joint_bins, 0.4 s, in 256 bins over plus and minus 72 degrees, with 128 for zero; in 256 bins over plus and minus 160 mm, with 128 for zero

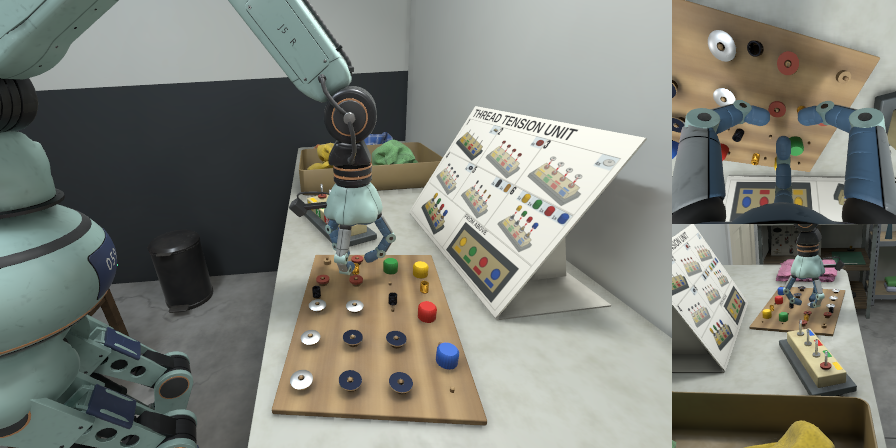R joints 27 45 92 6 37 -74, 467 -248 809, 0 0 -100, 74 68 0, 35, tips 0 -26 132, 22 13 132, -22 12 132. Torso joints 272. Camera 237 -686 1118, 37 83 -43, 90 -43 -5

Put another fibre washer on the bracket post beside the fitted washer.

129 131 126 129 127 128 62 128 128 128 128 128 128 128 128 128 128
